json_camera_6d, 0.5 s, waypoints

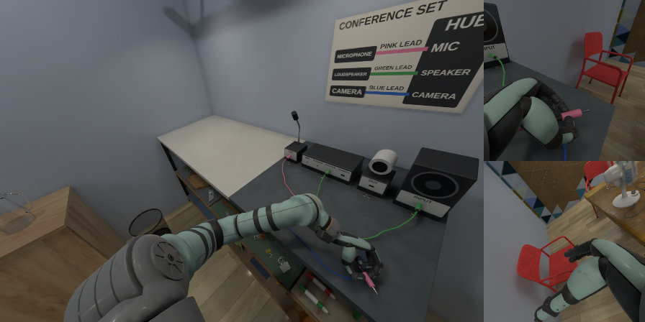R 308 204 -296, 91 -9 40, 31 79 -53, 81, tips 13 -10 103, 18 89 104, 3 90 105. L 292 273 372, 18 95 -24, -98 19 -1, 2, tips 15 -26 90, 16 -44 92, 5 -37 58. Base. Head 49 27. Camera 501, -15 -81 -56
{"right": {"position": [0.308, 0.204, -0.296], "rotation": [0.266, -0.608, -0.748, 0.312, 0.788, -0.530], "gripper": 0.081, "thumb": [0.013, -0.010, 0.103], "index": [0.018, 0.089, 0.104], "middle": [0.003, 0.090, 0.105]}, "left": {"position": [0.292, 0.273, 0.372], "rotation": [-0.037, -0.237, -0.971, -0.982, 0.186, -0.008], "gripper": 0.002, "thumb": [0.015, -0.026, 0.090], "index": [0.016, -0.044, 0.092], "middle": [0.005, -0.037, 0.058]}, "base": [0.000, 0.000, 0.000], "head": [0.857, 0.469]}

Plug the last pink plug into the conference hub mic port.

{"right": {"position": [0.307, 0.204, -0.296], "rotation": [0.271, -0.609, -0.745, 0.310, 0.788, -0.532], "gripper": 0.081, "thumb": [0.013, -0.010, 0.103], "index": [0.018, 0.089, 0.104], "middle": [0.003, 0.090, 0.105]}, "left": {"position": [0.262, 0.171, 0.424], "rotation": [0.308, -0.322, -0.895, -0.791, 0.436, -0.429], "gripper": 0.000, "thumb": [0.017, -0.043, 0.082], "index": [0.020, -0.028, 0.080], "middle": [0.005, -0.037, 0.054]}, "base": [0.000, 0.001, 0.000], "head": [0.855, 0.468]}
